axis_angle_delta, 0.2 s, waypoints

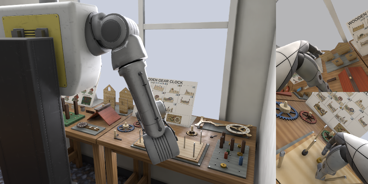R 474 -263 23, 0 0 -100, 100 9 0, 15, tips 16 29 122, 18 73 124, 6 47 80, -11 43 71. L 649 202 370, 0 0 -100, -100 0 0, 104, tips 9 10 133, 25 -112 135, 6 -113 135, -11 -113 131. Base. Camera -565 -525 607, 90 32 -29, 33 -94 -2

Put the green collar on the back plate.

right position: 0.0 0.0 3.4; rotation: 0.34 0.05 -0.94 0.3; gripper: 1.5; thumb: 0.0 0.0 0.0; index: 0.0 0.0 0.0; middle: 0.0 0.0 0.1; ring: 0.0 0.0 0.0
left position: 0.0 0.0 0.0; rotation: 0.21 -0.98 0.00 0.1
base: 0.0 0.1 0.0
